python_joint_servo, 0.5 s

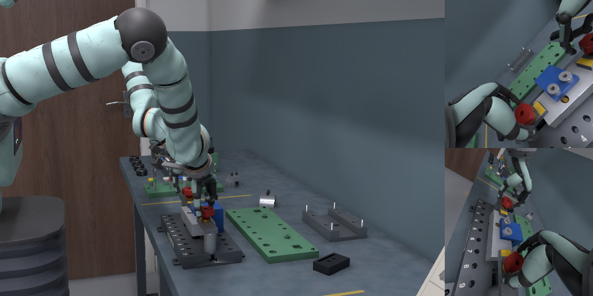R joints 115 45 -133 107 43 -10 83, 483 -85 113, 0 -1 -100, 65 76 0, 31, tips 12 9 105, 12 69 105, 6 37 62. L joints 116 38 -128 113 64 -54 136, 483 88 116, 0 -1 -100, -100 0 0, 31, tips 12 -10 104, 12 -69 105, 5 -37 62. Torso joints 310. Base. Camera 204 -1237 500, 26 94 -20, 96 -27 -1
right.servo_j([2.004, 0.779, -2.317, 1.860, 0.759, -0.178, 1.451])
right.gripper.move(0.031)
right.move_thumb(0.012, 0.009, 0.105)
right.move_index(0.012, 0.069, 0.105)
right.move_middle(0.006, 0.037, 0.062)
left.servo_j([2.032, 0.665, -2.231, 1.966, 1.125, -0.938, 2.370])
left.gripper.move(0.031)
left.move_thumb(0.012, -0.010, 0.104)
left.move_index(0.012, -0.069, 0.105)
left.move_middle(0.005, -0.037, 0.062)
torso.move(0.310)
base.move(0.000, 0.000, 0.000)

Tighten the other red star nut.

right.servo_j([1.910, 0.650, -2.316, 1.387, -0.192, 0.937, 1.007])
left.servo_j([2.064, 0.385, -2.203, 1.669, 1.997, -1.408, 2.957])
left.gripper.move(0.030)
left.move_index(0.012, -0.068, 0.105)
left.move_middle(0.005, -0.036, 0.062)
